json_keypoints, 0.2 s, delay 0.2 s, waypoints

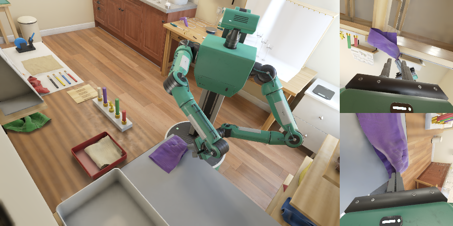R 574 -11 864, -35 -61 -71, -30 -65 70, 2. L 461 41 808, 82 -58 0, 57 82 -8, 28. Base. Camera 1306 21 1727, -72 -17 -67, -35 92 14
{"right": {"points": [615.8, 62.4, 948.9, 577.6, -4.3, 856.2, 571.1, -18.3, 871.4]}, "left": {"points": [362.9, 109.9, 808.3, 474.8, 60.6, 806.3, 447.2, 21.3, 810.2]}, "base": [0.0, 0.0, 0.000]}

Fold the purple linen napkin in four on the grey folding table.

{"right": {"points": [615.8, 62.4, 948.9, 577.3, -5.0, 856.8, 571.3, -17.9, 870.9]}, "left": {"points": [376.9, 101.9, 808.1, 488.5, 52.0, 805.2, 461.6, 13.8, 809.5]}, "base": [0.2, -0.2, 0.000]}
